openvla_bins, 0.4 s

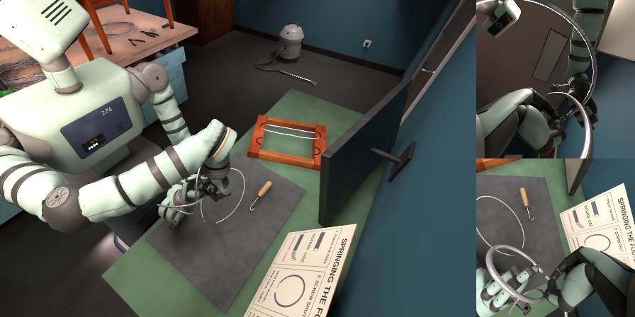R -86 99 609, -65 49 58, 74 58 34, 0, tips 15 31 92, 16 42 92, 6 38 53. L -76 75 634, 93 -7 -36, 21 90 37, 0, tips 14 -32 90, 16 -42 92, 6 -38 53. Base. Camera 834, 1 -65 -76

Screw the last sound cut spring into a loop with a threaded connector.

127 129 126 128 128 128 0 126 123 133 126 131 133 128 128 127 128 128 128 128 128 128 0 127 131 131 127 125 131 128 128 127 128 128 128
